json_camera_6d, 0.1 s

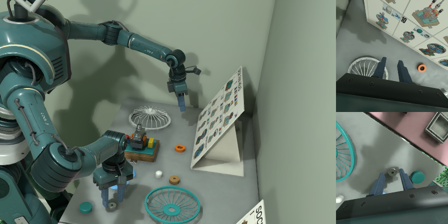R -169 270 1289, -8 88 46, -81 21 -54, 40. L 56 -25 1720, 13 86 49, 16 47 -87, 32. Base. Camera 882, 8 -88 -46
{"right": {"position": [-0.169, 0.270, 1.289], "rotation": [0.577, 0.417, -0.702, -0.813, 0.213, -0.541], "gripper": 0.040}, "left": {"position": [0.056, -0.025, 1.720], "rotation": [0.979, -0.188, 0.076, 0.157, 0.469, -0.869], "gripper": 0.032}, "base": [0.000, 0.000, 0.000]}

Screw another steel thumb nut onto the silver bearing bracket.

{"right": {"position": [-0.171, 0.287, 1.297], "rotation": [0.574, 0.414, -0.707, -0.816, 0.215, -0.536], "gripper": 0.040}, "left": {"position": [0.056, -0.025, 1.720], "rotation": [0.979, -0.188, 0.076, 0.157, 0.468, -0.870], "gripper": 0.032}, "base": [0.000, 0.000, 0.000]}
